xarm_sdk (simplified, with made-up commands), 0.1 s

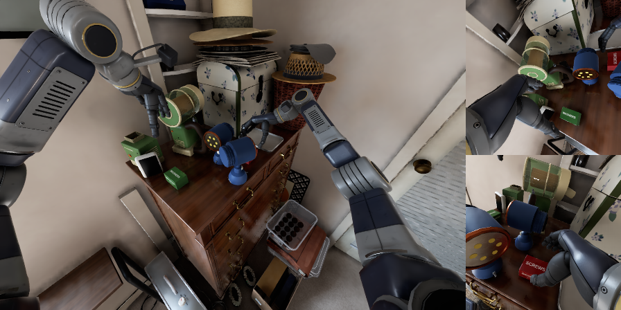R 658 -154 94, -20 39 -90, 64 75 18, 72, tips 15 3 124, 21 90 126, 4 90 125, -12 91 122, -28 92 108. L 543 135 250, 1 0 -100, -100 -1 -1, 96, tips 15 12 123, 21 -106 124, 4 -106 125, -13 -107 122, -28 -104 102. Camera 122 -37 449, 78 -6 -62, -9 -100 -2
right.set_servo_cartesian([658.4, -153.7, 93.7, 168.8, -23.6, 143.8])
right.set_gripper_position(636)
right.move_thumb(15.0, 3.3, 124.4)
right.move_index(21.0, 90.1, 125.5)
right.move_middle(4.0, 90.4, 125.3)
right.move_ring(-12.4, 90.8, 121.7)
right.move_little(-27.8, 92.1, 108.2)
left.set_servo_cartesian([543.1, 135.3, 250.0, -179.2, 0.0, -89.6])
left.set_gripper_position(850)
left.move_thumb(15.1, 12.0, 123.1)
left.move_index(21.1, -105.7, 124.2)
left.move_middle(4.0, -106.2, 125.3)
left.move_ring(-12.5, -106.9, 121.5)
left.move_little(-28.1, -104.4, 102.2)

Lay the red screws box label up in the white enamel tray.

right.set_servo_cartesian([657.9, -154.6, 94.4, 168.8, -23.4, 143.6])
right.set_gripper_position(638)
right.move_thumb(15.2, 3.0, 124.3)
right.move_index(21.0, 90.3, 125.5)
right.move_middle(4.0, 90.2, 125.3)
right.move_ring(-12.5, 90.4, 121.7)
right.move_little(-27.8, 92.2, 108.4)
left.set_servo_cartesian([542.6, 134.6, 250.4, -179.1, -0.1, -89.6])
